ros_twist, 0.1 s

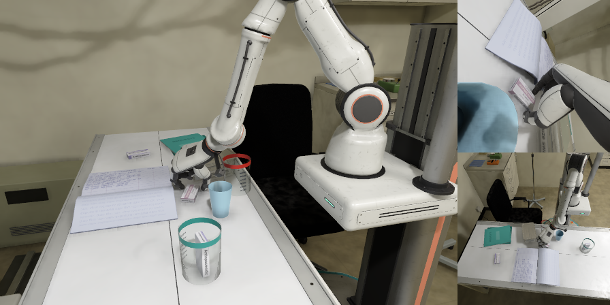R 480 -274 21, -14 -43 -89, 94 -33 1, 34, tips 21 28 176, 21 105 178, 9 62 105, -14 57 94, -30 55 84. Camera 591 715 540, -22 -90 -37, -97 24 0

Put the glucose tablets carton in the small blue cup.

twist: {linear: {x: 0.002, y: 0.002, z: 0.005}, angular: {x: 0.00, y: 0.00, z: 0.00}}
gripper: {position: 0.033}
thumb: {thumb_x: 0.000, thumb_y: 0.027, thumb_z: -0.001}
index: {index_x: 0.001, index_y: -0.020, index_z: 0.000}
middle: {middle_x: 0.000, middle_y: 0.000, middle_z: 0.000}
ring: {ring_x: 0.000, ring_y: 0.000, ring_z: 0.000}
little: {little_x: 0.000, little_y: 0.000, little_z: 0.000}
